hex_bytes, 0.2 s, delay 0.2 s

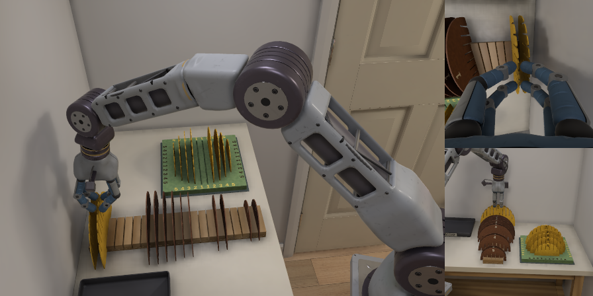R -288 723 678, -14 99 -2, -98 -14 -11, 5, tips 19 -11 146, 18 10 146, -18 10 146, -18 -10 146. Base. Camera 854, 0 64 77, 100 0 0

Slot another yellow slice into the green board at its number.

8007FB809800800800F60800800800800800800800800800800800800800800800
